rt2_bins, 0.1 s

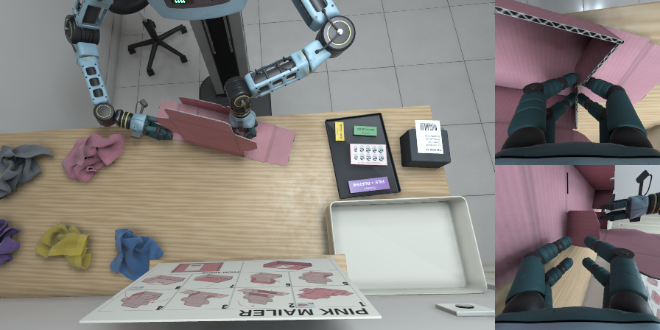R 419 -165 849, 19 91 -38, 8 37 93, 16, tips 18 -15 131, 19 17 132, -19 15 131, -19 -15 131. L 445 107 849, 18 -1 -98, 11 99 1, 0, tips 17 6 129, 19 -6 126, -19 -7 131, -19 5 129. Base. Camera 830 186 1793, -27 -7 -96, 3 100 -9

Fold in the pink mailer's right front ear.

0 110 121 128 128 128 128 220 128 128 128 128 128 128 128 128 128 128 128 128 128 128 128 128 128 128 255 128 128 128 128 128 128 128 128 128 128 128 128 128 128 128
